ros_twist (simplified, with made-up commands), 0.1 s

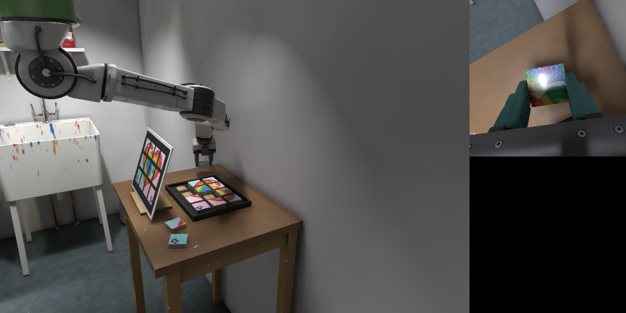R 966 83 57, 25 25 -93, 71 -70 0, 49. Base. Camera -34 -734 525, 79 52 -32, 55 -84 1

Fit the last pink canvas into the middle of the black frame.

twist: {linear: {x: -0.166, y: -0.163, z: 0.048}, angular: {x: 0.04, y: 0.04, z: 0.20}}
gripper: {position: 0.040}
cmd_vel: {linear: {x: 0.000, y: 0.000}, angular: {z: 0.00}}
